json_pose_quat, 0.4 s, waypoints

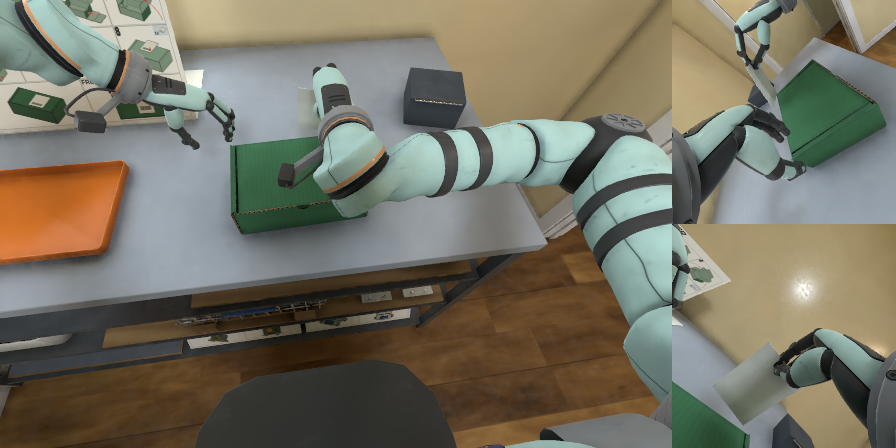R 549 -52 1007, 72 0 -69, 69 1 72, 0, tips 14 42 101, 17 48 105, 1 45 104. L 551 135 945, 2 -8 -100, -22 97 -8, 40, tips 13 -13 104, 18 -66 105, 3 -65 105. Base. Head -8 50. Camera 161 -10 1303, 49 -9 -87, -14 -99 3
{"right": {"position": [0.549, -0.052, 1.007], "rotation": [0.278, 0.647, 0.655, 0.275], "gripper": 0.000, "thumb": [0.014, 0.042, 0.101], "index": [0.017, 0.048, 0.105], "middle": [0.001, 0.045, 0.104]}, "left": {"position": [0.551, 0.135, 0.945], "rotation": [0.005, -0.109, 0.993, -0.042], "gripper": 0.040, "thumb": [0.013, -0.013, 0.104], "index": [0.018, -0.066, 0.105], "middle": [0.003, -0.065, 0.105]}, "base": [0.000, 0.000, 0.000], "head": [-0.139, 0.865]}

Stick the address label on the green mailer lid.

{"right": {"position": [0.534, 0.001, 1.005], "rotation": [0.266, 0.638, 0.669, 0.274], "thumb": [0.016, 0.068, 0.084], "index": [0.016, 0.021, 0.089], "middle": [0.005, 0.033, 0.096]}, "left": {"position": [0.551, 0.136, 0.946], "middle": [0.004, -0.065, 0.105]}}
